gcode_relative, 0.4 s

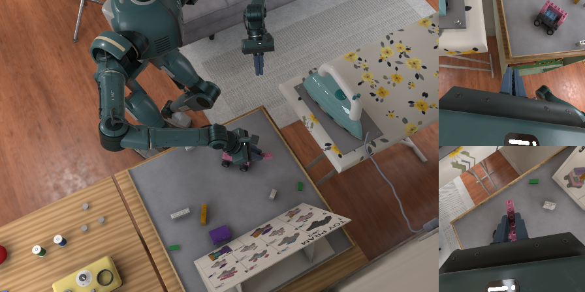R 606 -221 115, 54 39 -74, 59 -80 1, 14. L 453 71 128, 42 -50 -75, -77 -63 -1, 3. Base. Camera 779 -800 1391, -21 38 -90, 86 51 1

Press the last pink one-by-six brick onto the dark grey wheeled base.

T1 G91 G1 X-61.2 Y15.0 Z-1.8 A0.3 B-0.1 C-14.6 S0.0
T2 G91 G1 X0.0 Y0.0 Z0.0 A0.0 B0.0 C0.0 S6.5
